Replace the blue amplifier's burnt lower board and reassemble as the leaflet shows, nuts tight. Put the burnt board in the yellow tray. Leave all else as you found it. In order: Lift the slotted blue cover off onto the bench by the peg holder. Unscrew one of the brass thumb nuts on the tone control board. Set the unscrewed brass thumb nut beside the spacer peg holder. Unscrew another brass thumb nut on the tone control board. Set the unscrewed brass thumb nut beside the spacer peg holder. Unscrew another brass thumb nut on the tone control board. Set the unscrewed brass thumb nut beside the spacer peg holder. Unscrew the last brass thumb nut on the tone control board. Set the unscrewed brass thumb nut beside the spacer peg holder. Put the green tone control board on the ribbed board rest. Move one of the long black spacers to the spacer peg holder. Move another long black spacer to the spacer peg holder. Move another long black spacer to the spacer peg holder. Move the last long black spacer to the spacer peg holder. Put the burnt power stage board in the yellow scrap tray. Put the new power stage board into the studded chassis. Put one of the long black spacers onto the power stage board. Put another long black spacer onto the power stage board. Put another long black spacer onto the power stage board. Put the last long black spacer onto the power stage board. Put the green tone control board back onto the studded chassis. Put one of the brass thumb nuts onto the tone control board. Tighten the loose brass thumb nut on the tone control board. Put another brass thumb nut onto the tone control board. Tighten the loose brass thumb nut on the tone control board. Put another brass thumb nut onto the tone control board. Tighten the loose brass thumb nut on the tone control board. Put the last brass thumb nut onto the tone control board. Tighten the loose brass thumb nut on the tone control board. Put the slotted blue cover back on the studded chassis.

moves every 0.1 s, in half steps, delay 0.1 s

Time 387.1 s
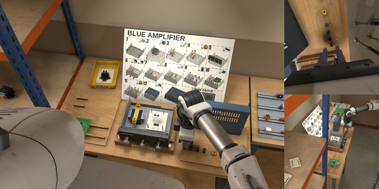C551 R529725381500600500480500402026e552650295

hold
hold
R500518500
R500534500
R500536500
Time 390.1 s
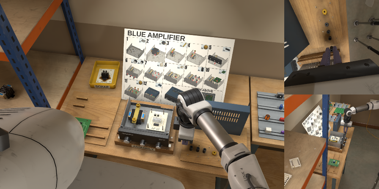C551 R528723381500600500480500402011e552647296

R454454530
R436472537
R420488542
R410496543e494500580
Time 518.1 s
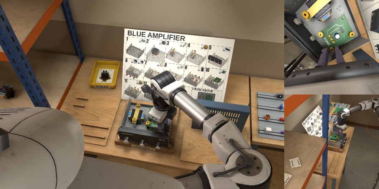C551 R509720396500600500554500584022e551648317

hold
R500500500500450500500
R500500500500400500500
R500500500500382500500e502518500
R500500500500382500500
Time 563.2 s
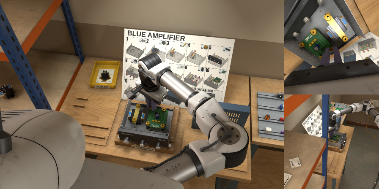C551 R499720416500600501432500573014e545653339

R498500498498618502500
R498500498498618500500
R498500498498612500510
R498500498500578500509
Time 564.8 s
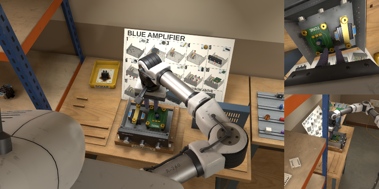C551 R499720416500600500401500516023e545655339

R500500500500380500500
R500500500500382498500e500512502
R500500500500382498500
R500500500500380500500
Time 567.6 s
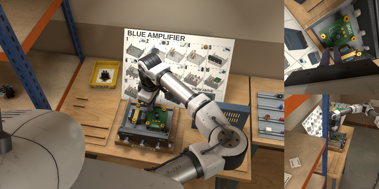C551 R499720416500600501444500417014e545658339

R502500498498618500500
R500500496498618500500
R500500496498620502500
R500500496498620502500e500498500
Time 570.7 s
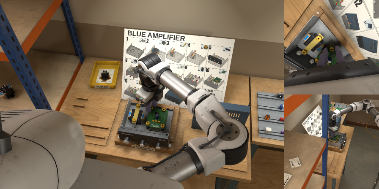C551 R499719416500600500564500576024e544650339

R510446499500482500526
R524444495500452500500
R539450490500424500500
R545462488500408500500
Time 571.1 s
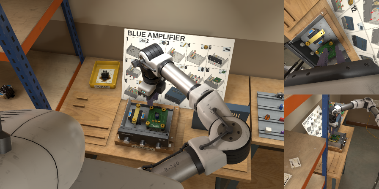C551 R501709416500600501550500587024e545645336

R547472489500402498500
R547476491500400498500
R547476491500400498500
R549478489500400498500
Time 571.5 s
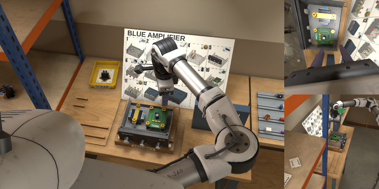C551 R510702413500600500490499599050e547646330

R549478489500402498500e509514478
R547478489500402500500e509516478
R549480489500400500500e507512482
R549484489500400498500
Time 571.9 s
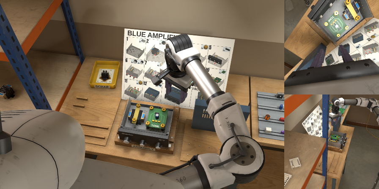C551 R522696411500600500419500559050e549648325

R551488489500400498500
R553492489500400498500
R553494489500400500500
R551496487500400500500e503490478
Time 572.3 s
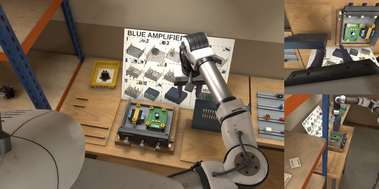C551 R533694408500600500401500487050e550650321

R551496487500400498500e501480480
R553494487500400498500
R553494489500404500500
R545496490500418500500
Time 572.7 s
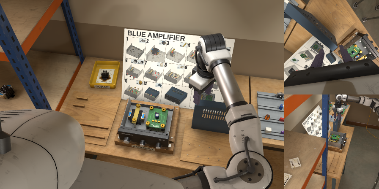C551 R544692405500600500436500423050e551649317

R532498492500436498500
R518498495500464498500
R506500498500488500500
hold
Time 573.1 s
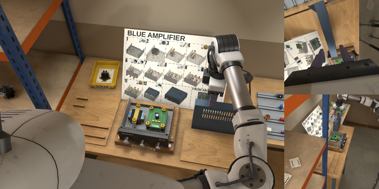C551 R551692403500600500478500402050e552650315

hold
R516502497
R534506496
R540512494500498500500
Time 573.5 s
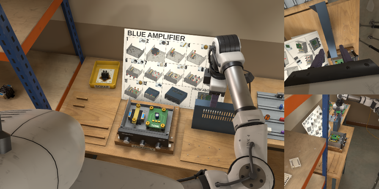C551 R552692403500600500479500402050e552651315

R534518494
R522528495
R510534499
R504532500
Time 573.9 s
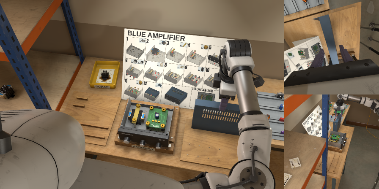C551 R560695402500600500480500402050e552653313

R500528500
R500518500
R500508500
hold
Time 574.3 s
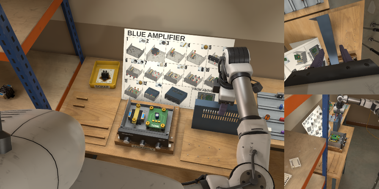C551 R560702402500600500480500402050e552656313

hold
R500500500500500500466
hold
R500502500
hold
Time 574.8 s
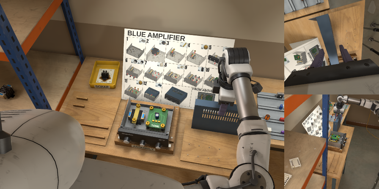C551 R560702402500600500480500402050e552656313

hold
hold
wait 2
R500488500
R500474500
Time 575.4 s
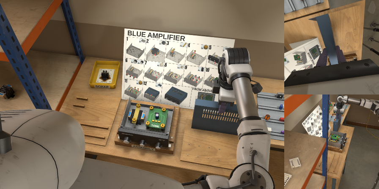C551 R560703402500600500480500402027e552656313

R500456500
R500442500
R500424500e490440503
R498412500500502500500e486428503
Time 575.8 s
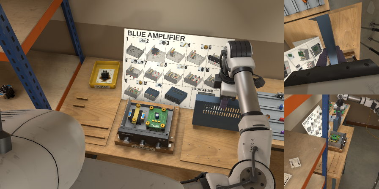C551 R560694402500600500480500402027e552652313

R488420501498502500500e487448513
R478438505496500500500e489466517
R458462508494500500500
R437478511490500501500
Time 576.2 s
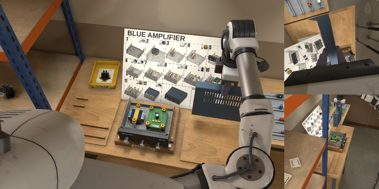C551 R558678402500600499479499402027e549640316

R417490513488500503500
R405496517486500503500
R399498516484500503500
R397500516484500503500
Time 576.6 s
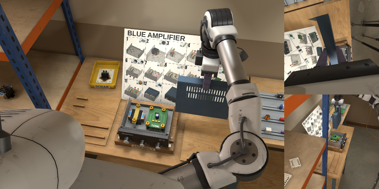C551 R541675405498599490479490403027e547636323

R399502516482500505500e471476558
R401504515478500507500e463468562
R407506513472500506500e460482572
R415510511466500506500e457502582
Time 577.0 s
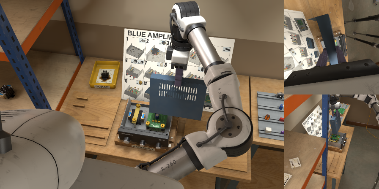C551 R522675408495597478479477405027e541632336

R421516508460500508500e449500583
R428518506457500510500e434476576
R444512505468500508500e435460559
R462506504478500505500e448466539
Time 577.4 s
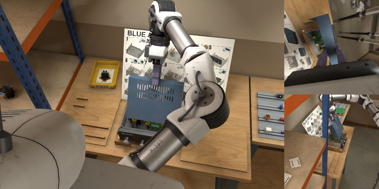C551 R501679411489585448482447417027e529630354

R480502501e471482520
R494500500496500500500e490494507
hold
hold
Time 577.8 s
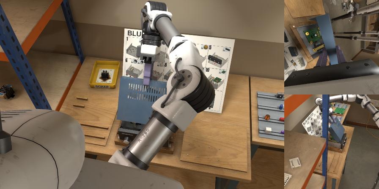C551 R496680412487579440483439423027e522625359

R492506502496498494500
R484512503493498490500e477496519
R486516501494498492500e479496517
R494514500498500496500
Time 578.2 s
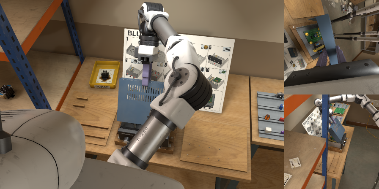C551 R494681412491578438481437424027e520625361

R502508500
R506504500
R508502498
R510500497
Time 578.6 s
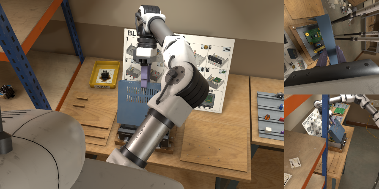C551 R494683412492578437480437425027e519625362

R512502497500500504500
R512504497500500506500
R512508499500498506500
R510508499500498506500
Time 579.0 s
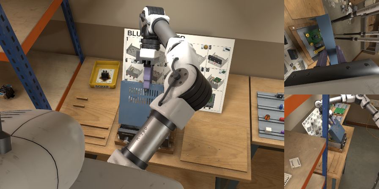C551 R496684411489578438482437424027e521626360

R504510498500500504500
R498512500
R496512500
R496512500
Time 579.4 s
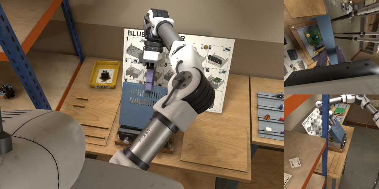C551 R497687411487577438484437424027e522628360

hold
hold
hold
R500500500
R500504500
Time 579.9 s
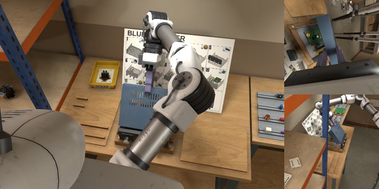C551 R497688411487577438484437424027e523629360

R500508500
R500510500
R500510500
R500508500
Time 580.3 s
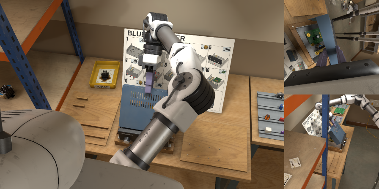C551 R497690411487577438484437424027e523629360

R500506500
hold
R500500500500500500500
hold
